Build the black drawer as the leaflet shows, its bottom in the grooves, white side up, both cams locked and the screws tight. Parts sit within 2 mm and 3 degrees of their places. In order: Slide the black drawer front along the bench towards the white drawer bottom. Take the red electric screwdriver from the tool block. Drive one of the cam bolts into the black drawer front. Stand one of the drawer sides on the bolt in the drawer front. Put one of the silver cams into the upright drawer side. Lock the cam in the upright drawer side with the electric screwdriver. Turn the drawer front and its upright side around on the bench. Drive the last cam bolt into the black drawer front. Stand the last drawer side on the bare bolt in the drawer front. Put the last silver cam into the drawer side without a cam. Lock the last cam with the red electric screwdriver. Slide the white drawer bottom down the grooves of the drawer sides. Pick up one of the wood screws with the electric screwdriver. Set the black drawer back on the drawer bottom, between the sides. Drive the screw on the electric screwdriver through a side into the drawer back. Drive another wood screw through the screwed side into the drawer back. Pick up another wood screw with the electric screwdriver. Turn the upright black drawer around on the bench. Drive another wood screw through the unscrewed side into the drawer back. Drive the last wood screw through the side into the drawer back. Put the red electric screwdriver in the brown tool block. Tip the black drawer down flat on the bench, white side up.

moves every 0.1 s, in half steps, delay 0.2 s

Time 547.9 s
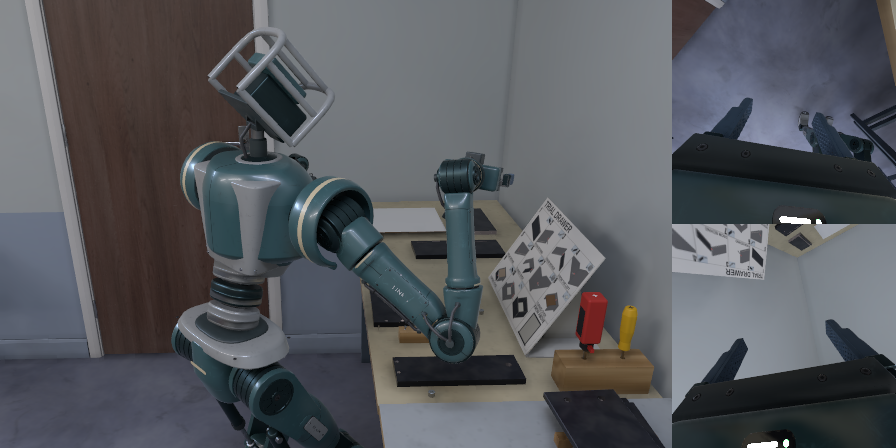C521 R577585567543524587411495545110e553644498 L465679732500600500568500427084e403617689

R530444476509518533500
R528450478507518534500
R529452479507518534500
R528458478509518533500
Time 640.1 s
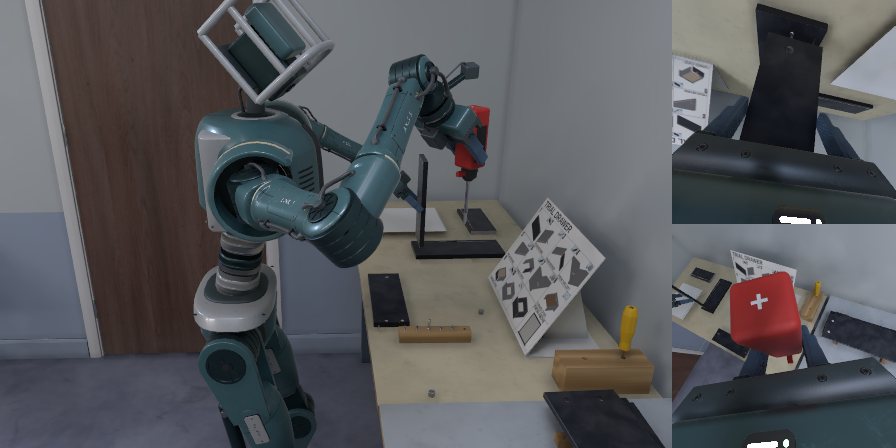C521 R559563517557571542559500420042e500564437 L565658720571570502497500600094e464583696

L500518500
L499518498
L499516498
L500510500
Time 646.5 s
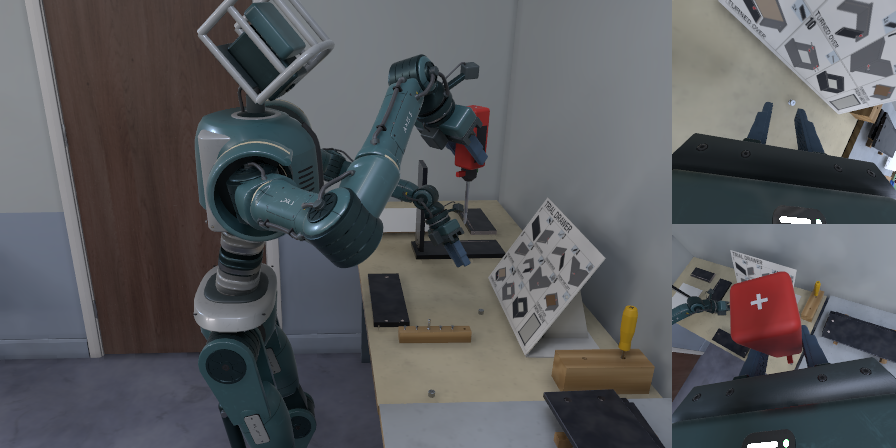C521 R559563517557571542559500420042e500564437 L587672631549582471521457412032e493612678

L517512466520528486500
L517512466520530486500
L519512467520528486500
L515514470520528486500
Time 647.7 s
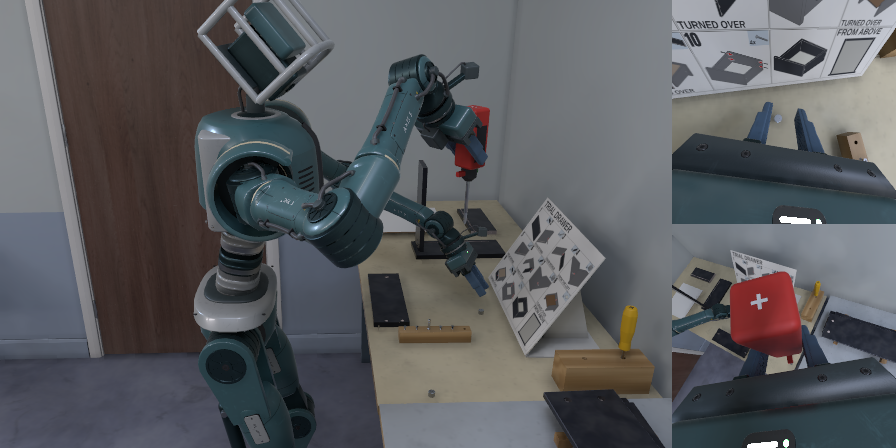C521 R559563517557571542559500420042e500564437 L598683612557579475460499408032e504619665

hold
hold
L500500500
hold
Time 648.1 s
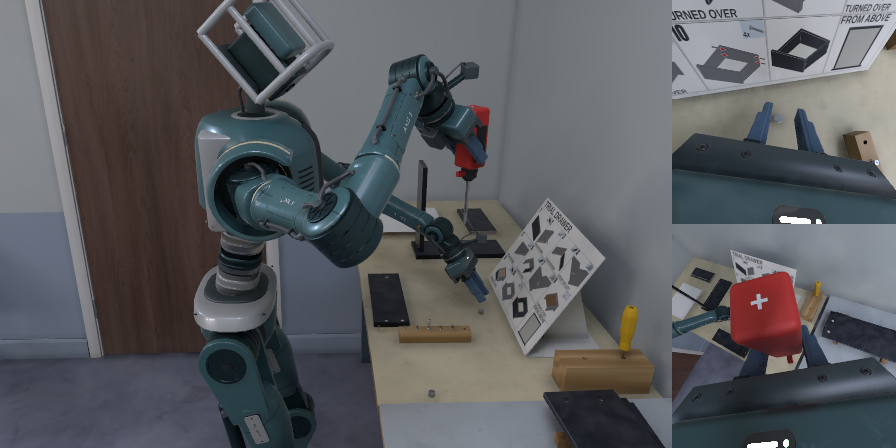C521 R559563517557571542559500420042e500564437 L598685612557578475459500409032e504620664

L500496500
L500476500
L501452502
L501440502
L500444500
L499466498e505482511
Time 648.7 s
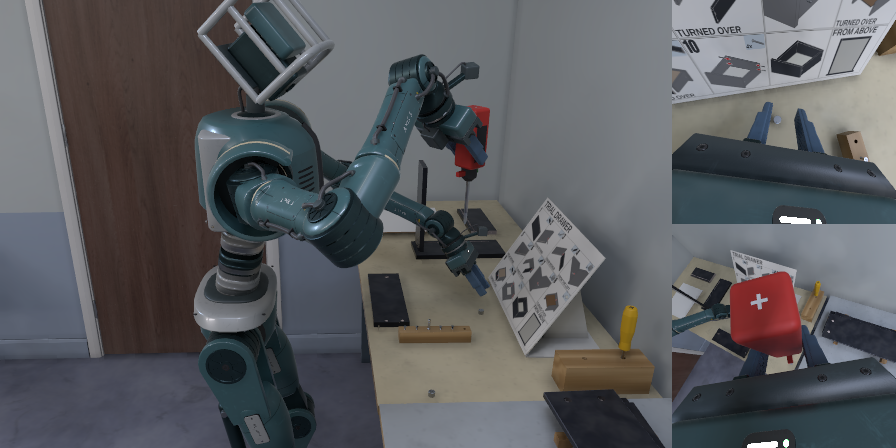C521 R559563517557571542560500420042e500564437 L598676612557578475460500408032e504617667

hold
hold
hold
L500500500
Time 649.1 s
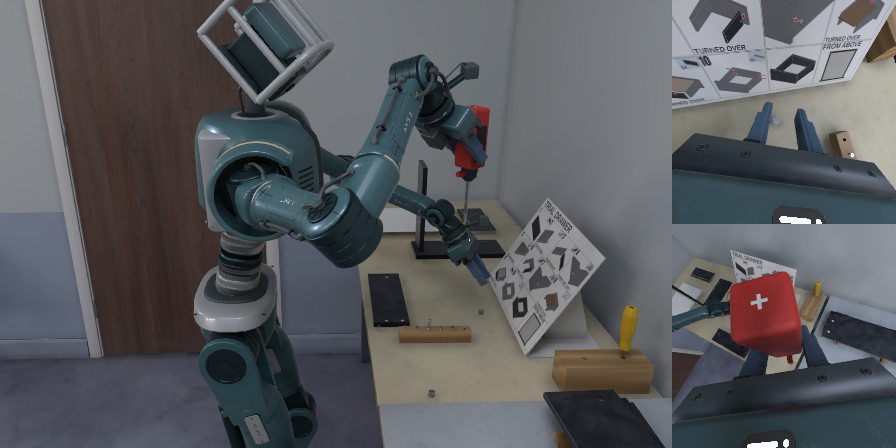C521 R559563517557571542559500420042e500564437 L597672612557578475460500408032e505615668

B500500499
B500500491
B500499477
B500499460
B500498446
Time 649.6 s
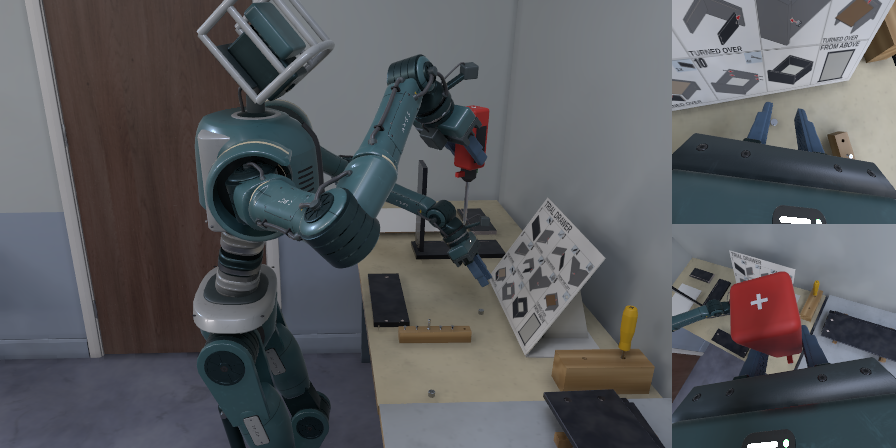C521 R558563514558571540557500418042e496564435 L599672608556578473457500410032e508615666

B501498436
B501498432
B500498431
B500498437
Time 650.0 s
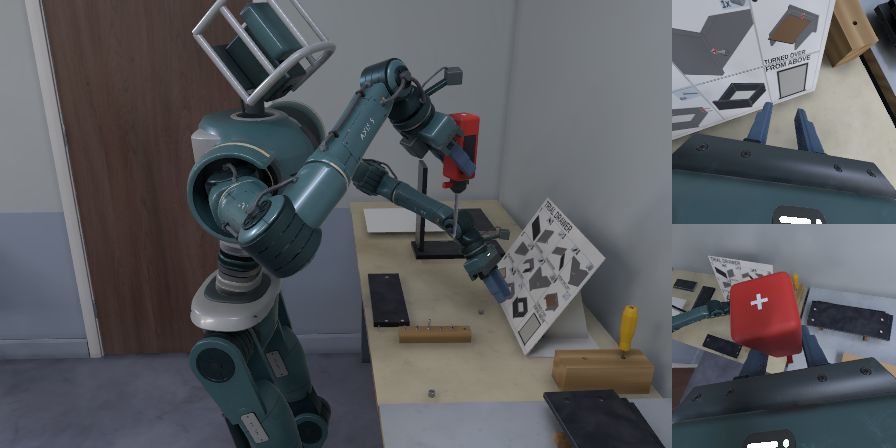C521 R548563494564571530541500409042e473564428 L605672579550578464442500419032e526615653

B500498446
B500499460
B500499476
hold
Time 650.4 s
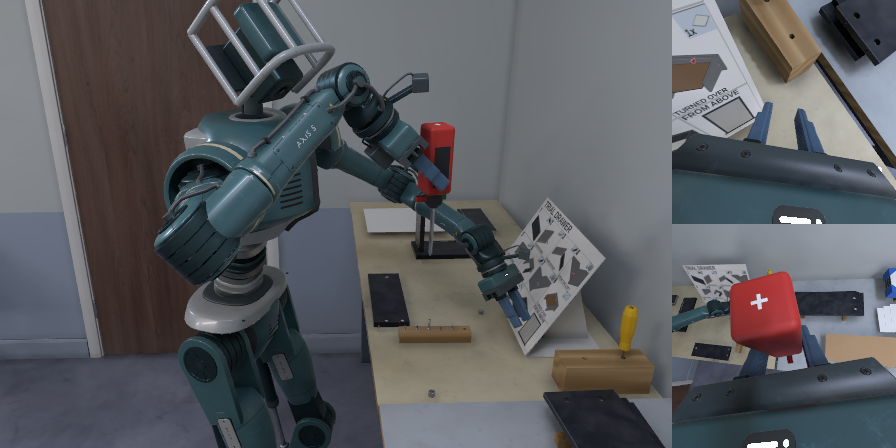C521 R536563478568571519526500404042e451564425 L606672553544579456429500429032e540615639

hold
hold
hold
hold
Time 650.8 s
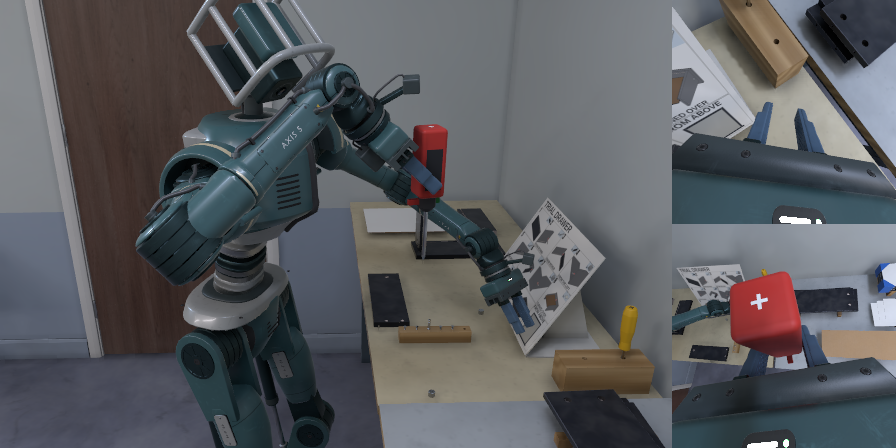C521 R535563477568571518525500403042e449564425 L606672551543578456428500430032e541615637

L500482514500486500500
L501464529500470503500
L500456534500462503500
L500460534500462500500
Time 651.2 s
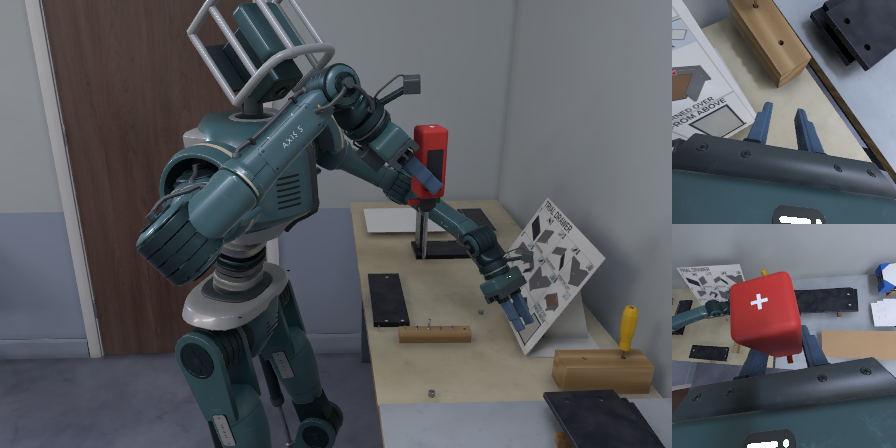C521 R535563477568571518525500403042e449564425 L606668554547579460436499423032e540614639

L500462534500462500500
L501464536500464503500
L500468534500464503500
L500472534500462503500
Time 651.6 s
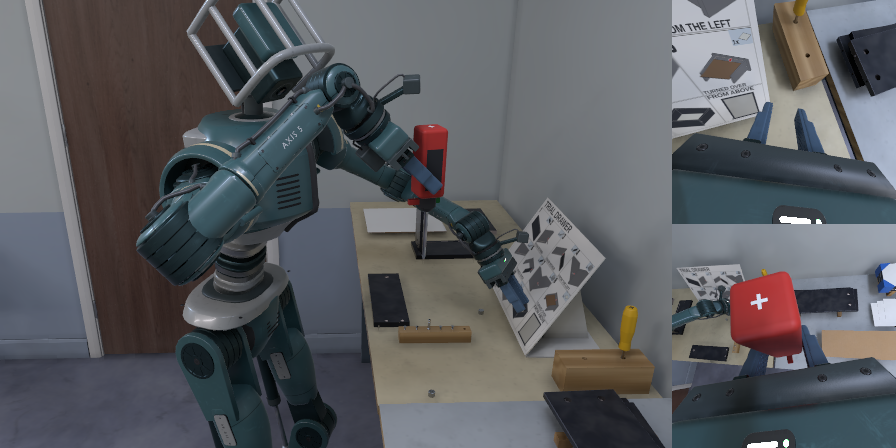C521 R535563477568571518525500403042e449564425 L606660561556579474459498409032e539614642

L497476534501462502500
L498476536501464502500
L498480536500464503500
L498484536498464501500
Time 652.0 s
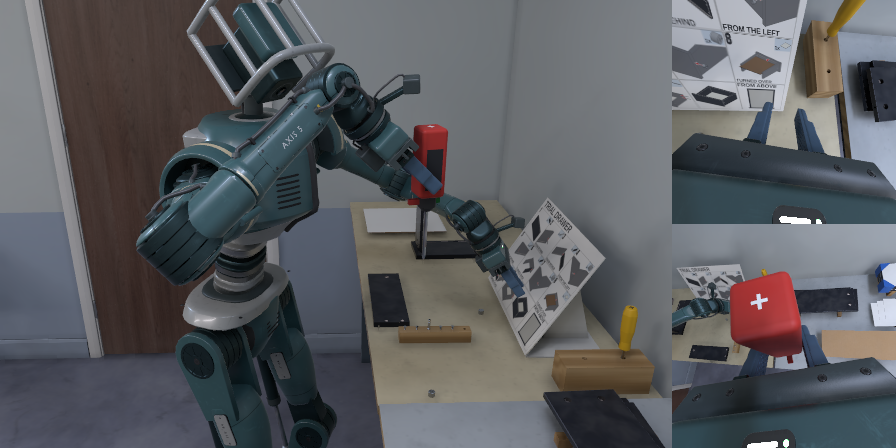C521 R535563477568571518525500403042e449564425 L605655569560580490486498401032e539613642

L497486534500464500500
L495488535501462502500
L495490535500462503500
L495494535500464503500e505496494
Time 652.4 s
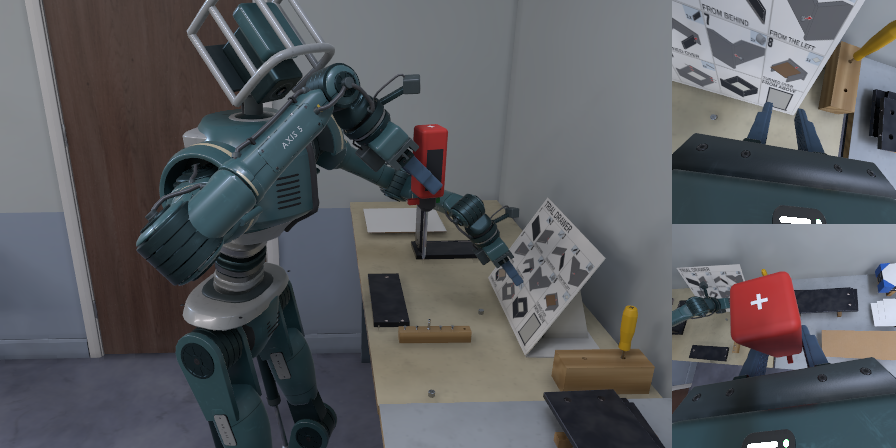C521 R535563477568571518525500403042e449564425 L605651576559580505513497401032e539614641

L495498535501464502500e509490496
L495500535501464502500e512484496
L495504535500464503500e512482499
L494506536500462503500e512482499
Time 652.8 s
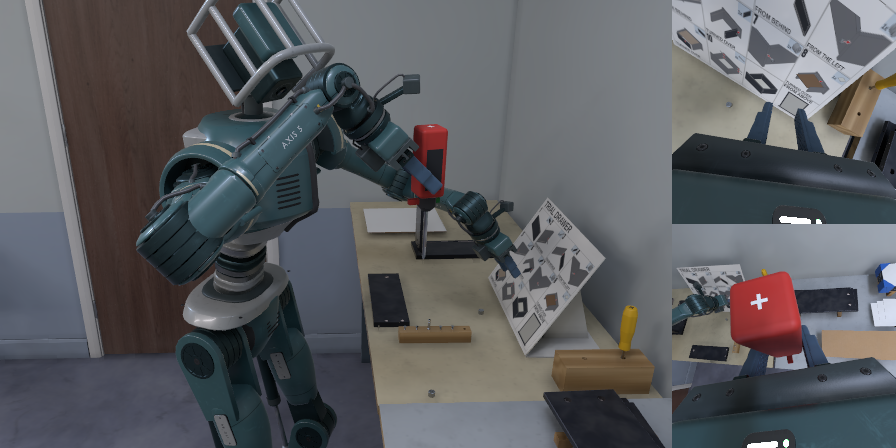C521 R535563477568571518525500403042e449564425 L604651583555581520539497408032e541612641

L493508535500462503500e510484498
L493510535501464502500e510484498
L493514535501464502500e509486496
L493518535498462501500e508488497
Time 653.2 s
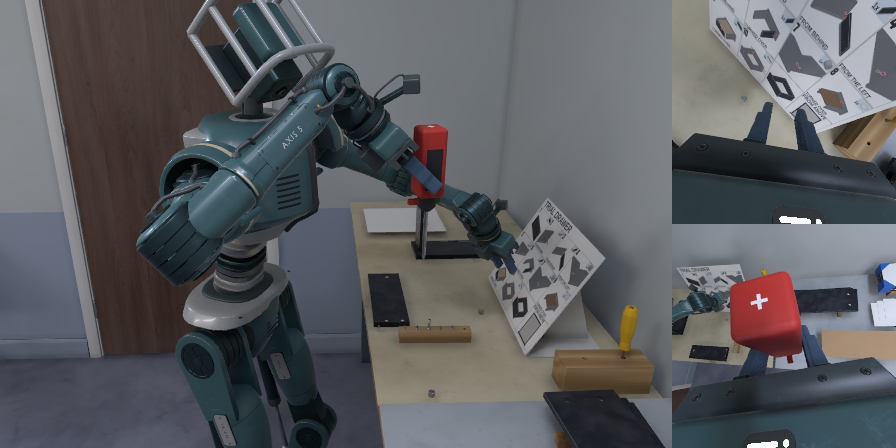C521 R535563477568571518525500403042e449564425 L602652591546582534563497422032e543609640

L493520532498462501500e508488497
L491522533500464503500e509486496
L490526531500464503500e507490495
L491528533500464503500e505492497
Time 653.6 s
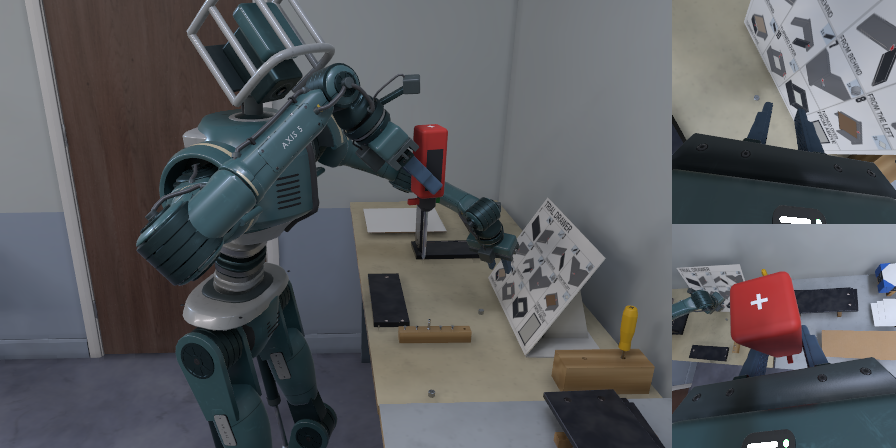C521 R535563477568571518525500403042e449564425 L601657598534583545582497442032e544606640

L490532531500464503500e505494494
L490532531500464503500e505496494
L490536531500462500500e501504492
L492538530500462500500
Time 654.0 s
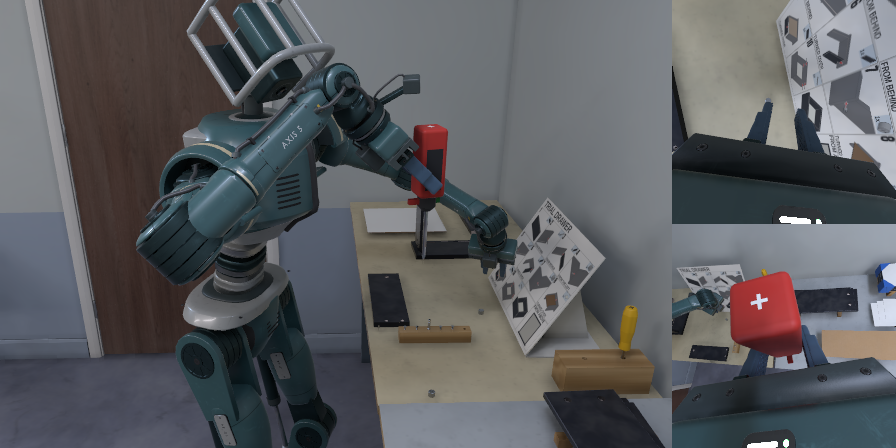C521 R535563477568571518525500403042e449564425 L599663605520583552594499466032e546605638

L490544531500462503500
L492546530500464503500
L491550529498464501500
L491554529498468501500
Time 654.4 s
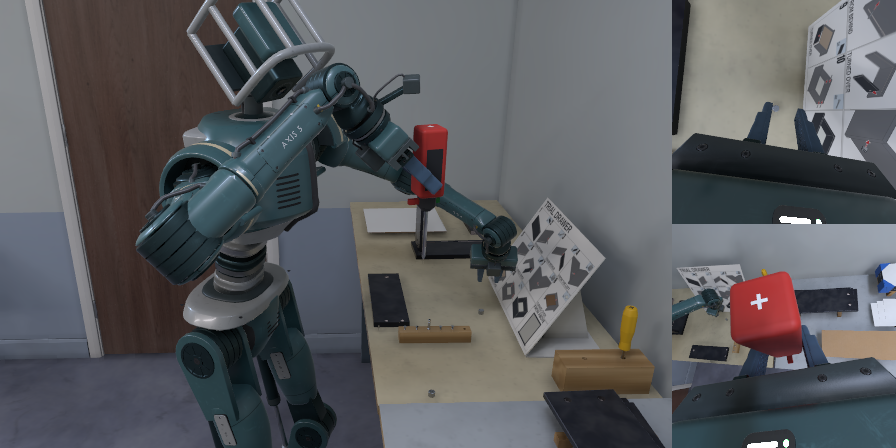C521 R535563477568571518525500403042e449564425 L597672612504584555600500493032e545608636

L494554519500478500500
L497550510500488500500
L498532501
L498514501
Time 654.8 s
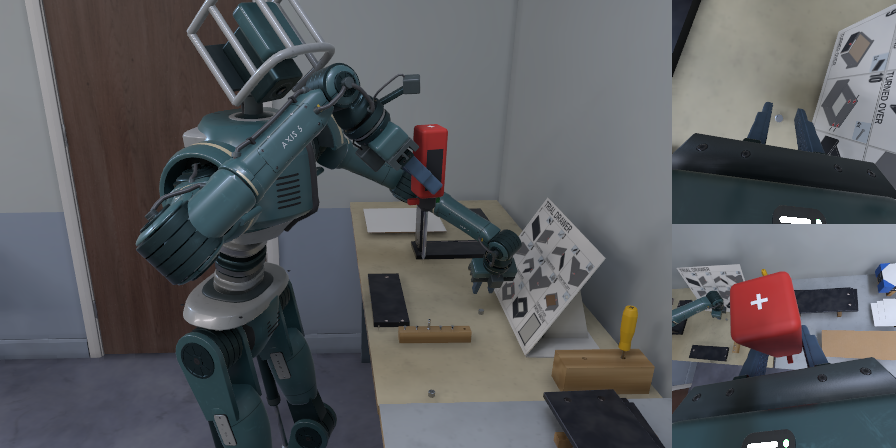C521 R535563477568571518525500403042e449564425 L596683616494584554599500511032e544613632

hold
hold
hold
L502516499
L500532500
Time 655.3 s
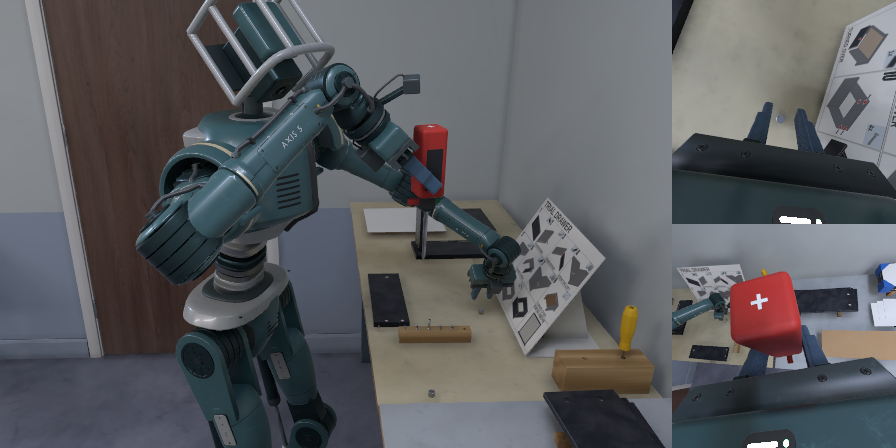C521 R535563477568571518525500403042e449564425 L596685616494584554599500511032e544613631

L500536500
L500532500
L500526500
L500520500
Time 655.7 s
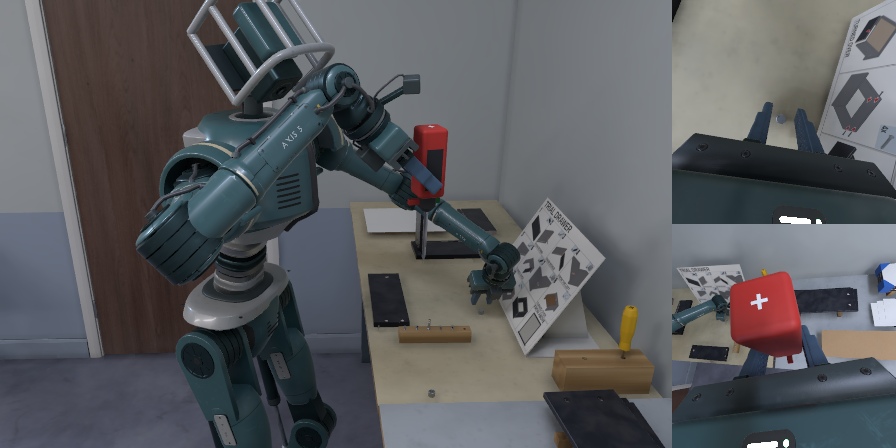C521 R535563477568571518525500403042e449564425 L596691616494584554599500511032e544616627

L500516500
L498514501
L500508500
L500504500
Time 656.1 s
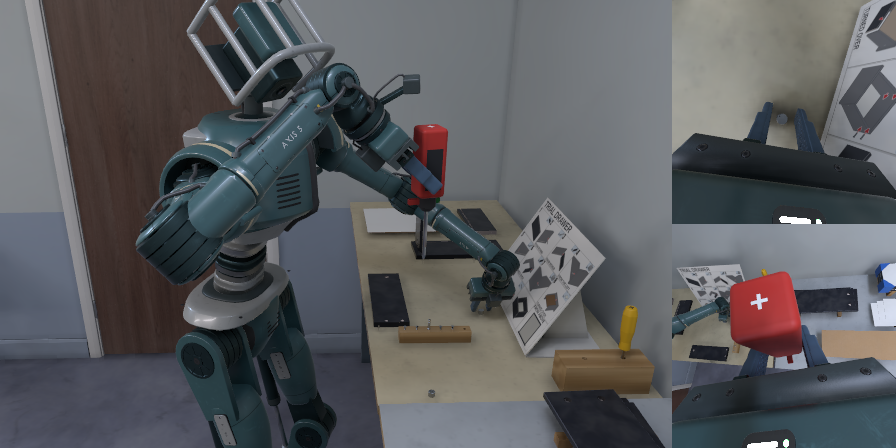C521 R535563477568571518525500403042e449564425 L596695616494584554599500511032e543617625

hold
hold
L500496500
L500488500500500500468
L500488500
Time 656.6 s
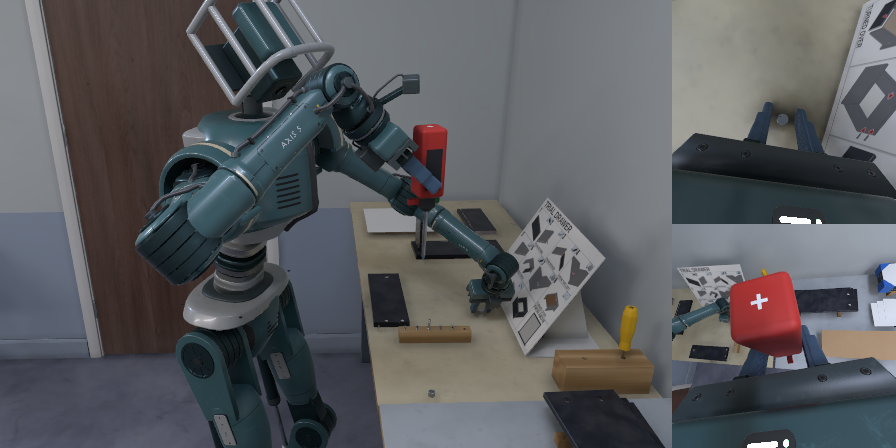C521 R534563477568571518525500403042e449564425 L596696616494584554599500511032e543617625

hold
hold
hold
hold
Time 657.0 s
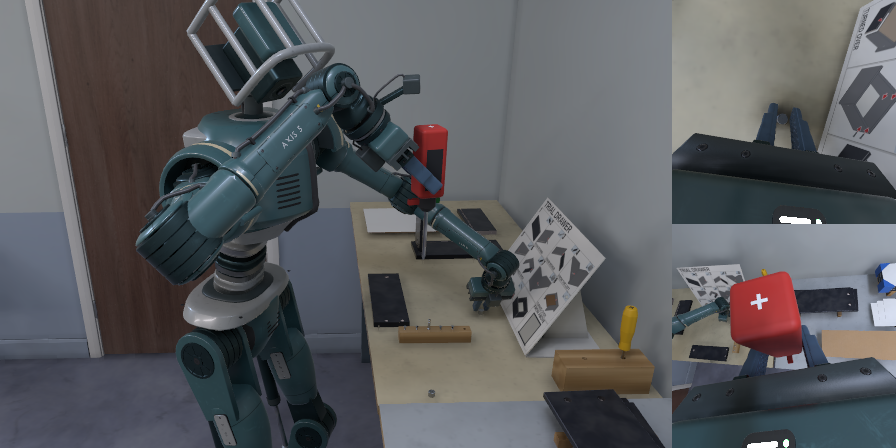C521 R535563477568571518525500403042e449564425 L596694616494584554599500511013e543617626

hold
hold
L500480500
L500460500
L502452499
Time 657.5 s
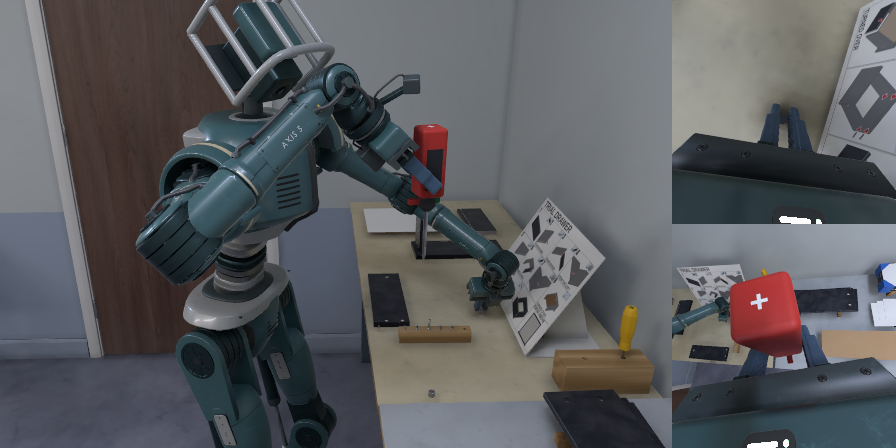C521 R535563477568571518525500403042e449564425 L596693616494584554599500511012e543616627

L500458500
L500474500
L501488502
hold
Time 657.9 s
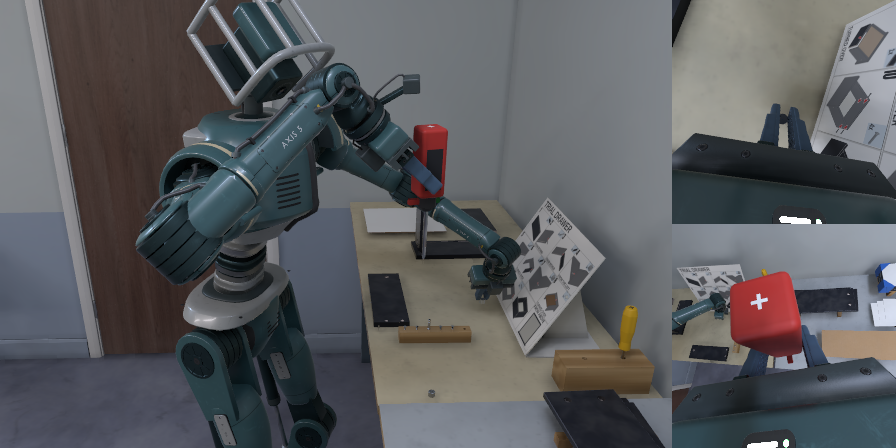C521 R535563477568571518525500403042e449564425 L596684616494584554599500511012e544613631

hold
hold
L486496473485504503500
L474490445470508506500
L468486434463510507500
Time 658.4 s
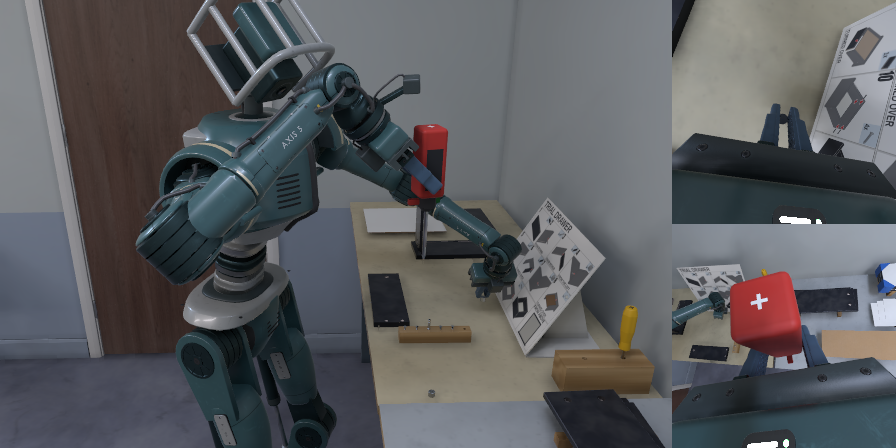C521 R535563477568571518525500403042e449564425 L596684615494584554599500511012e544613632

L468486434461508508500
L467486435461506508500
L468484434462506505500
L468482437462504502500
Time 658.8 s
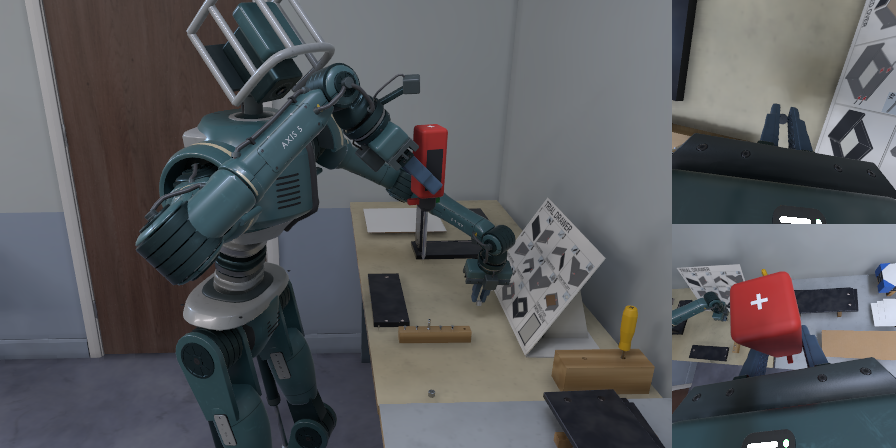C521 R535563477568571518525500403042e449564425 L589681601492595530600507503012e541613639

L469478436461502500500
L472476439461500500500
L474474442460500499500
L478472447462498498500
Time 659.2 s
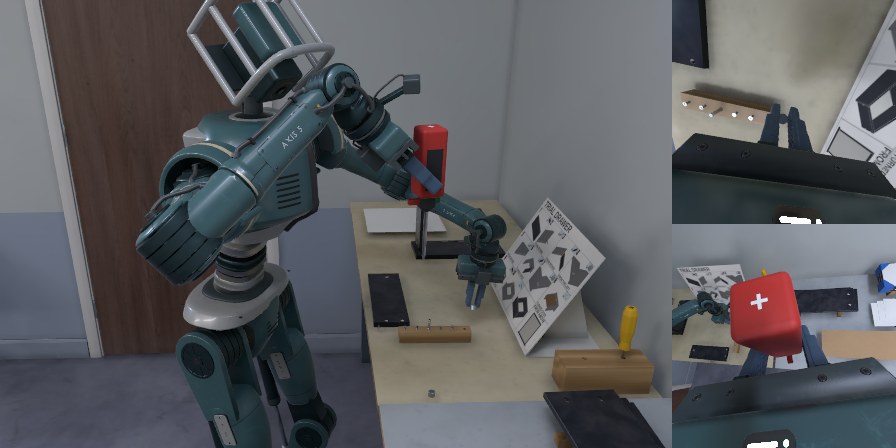C521 R535563477568571518525500403042e449564425 L583677588491600502600509498012e538613644

L480472451462494495500
L484470457463492492500
L487470465464490491500
L492470474466486490500
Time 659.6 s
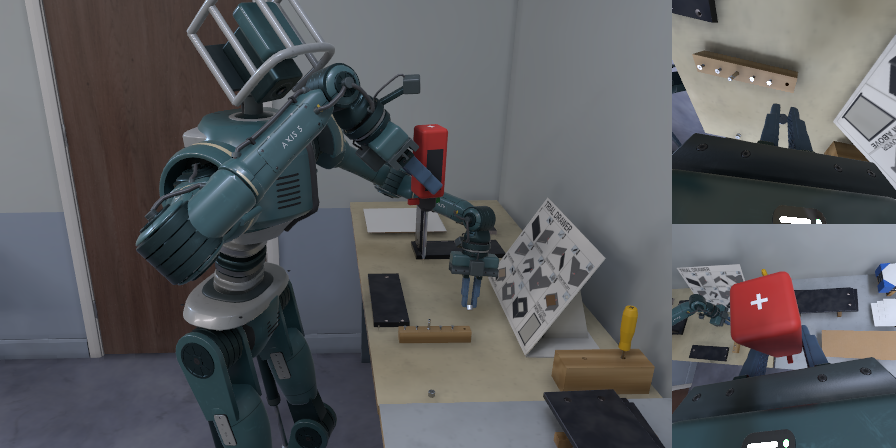C521 R535563477568571518525500403042e449564425 L578672577494596474600505498012e533613651

L497472482468484489500
L503476493470482485500
L506478505471478484500
L511482519476476483500
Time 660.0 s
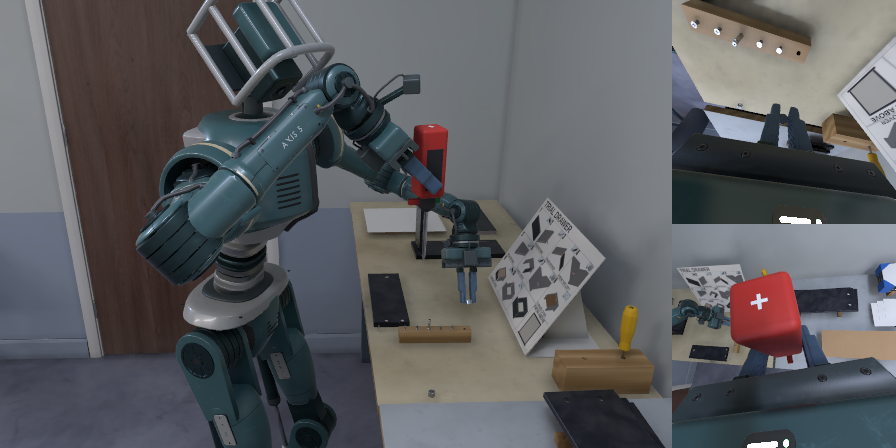C521 R535563477568571518525500403042e449564425 L577665572506587451600498508012e526612659

L513486532479474481500
L515492546483472480500
L515496556486472480500
L512500558490474483500
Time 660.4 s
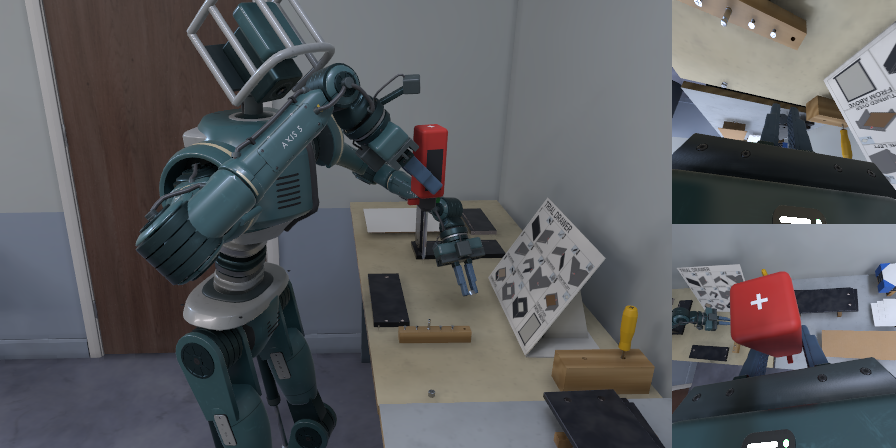C521 R535563477568571518525500403042e449564425 L579662577527575440595488527012e517606670

L508504556494478485500e464478528
L508506553498480487500e451508520
L505508560500478486500e432532514
L505510570501476484500e416542510
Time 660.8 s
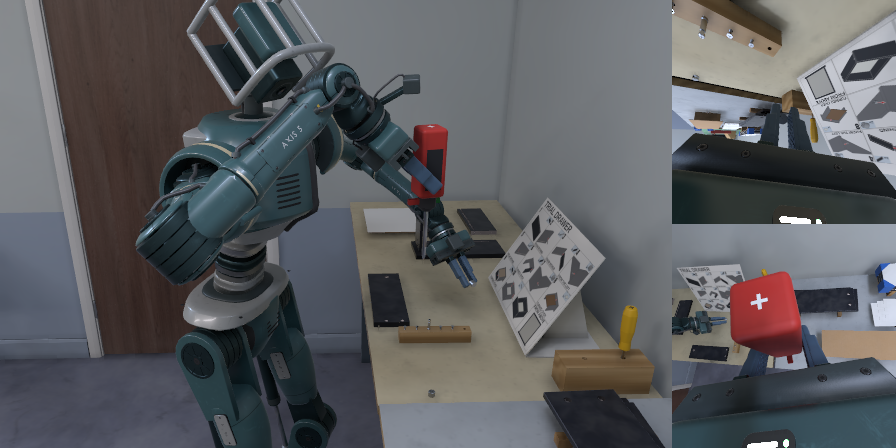C521 R535563477568571518525500403042e449564425 L581663589547567442587479545012e508601676

L504512578502476486500e406548503
L501514595506472484500e387560489
L496518613509468481500e371570473
L490522625512468482500e371570459
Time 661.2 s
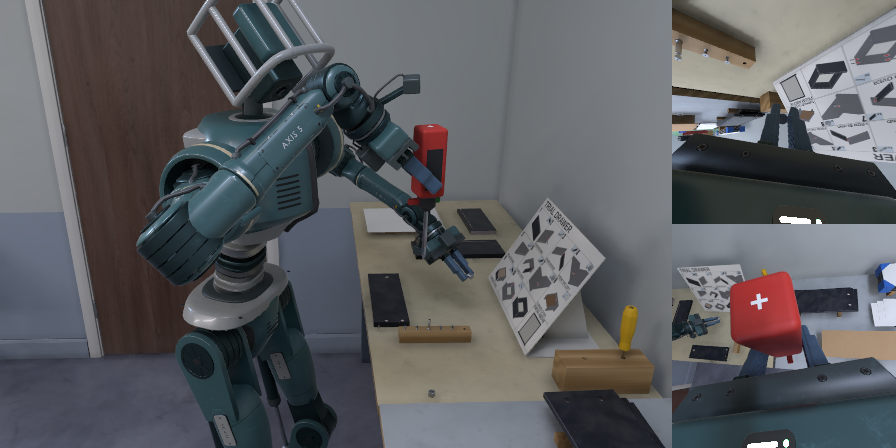C521 R535563477568571518525500403042e449564425 L582664604562562452575470559012e489611677

L486522622514468485500e383564445
L482520620514470485500e397556438
L478520618515472487500e411550433
L472520620518472487500e424544431
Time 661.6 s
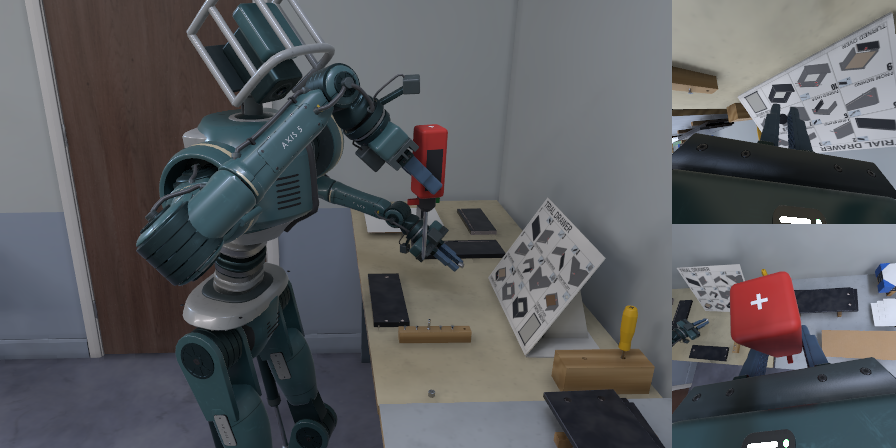C521 R535563477568571518525500403042e449564425 L580669629578556473556457571012e464623667

L470516617518472487500e441530441
L468514614519474489500e452518453
L463512614519474489500e462516456
L459512612522474489500e468514461
